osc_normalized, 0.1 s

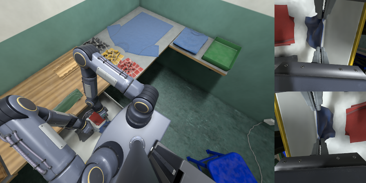R 264 9 736, -51 23 -83, 84 -7 -53, 4. L 272 111 740, -54 -10 -84, -84 7 53, 3. Base. Head -55 66. Camera 8 -49 1533, 23 -33 -91, -82 -57 0

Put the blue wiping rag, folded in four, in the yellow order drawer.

[0.054, -0.005, -0.014, 0.006, -0.057, 0.000, 1.00, 0.052, -0.004, -0.019, 0.000, -0.052, 0.001, 1.00, 0.000, 0.000, 0.000, 0.000, 0.000]
